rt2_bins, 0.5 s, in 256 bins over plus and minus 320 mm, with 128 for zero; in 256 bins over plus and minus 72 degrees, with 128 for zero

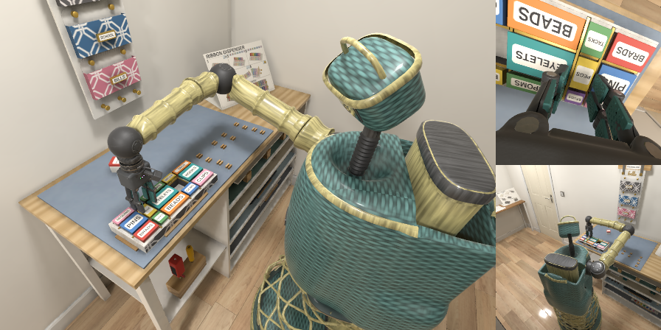R 657 92 93, 0 2 -100, 23 97 2, 41. Base. Camera 195 574 768, 18 -73 -66, -96 -27 3

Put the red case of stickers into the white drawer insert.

0 165 99 129 128 127 147 115 128 128 128
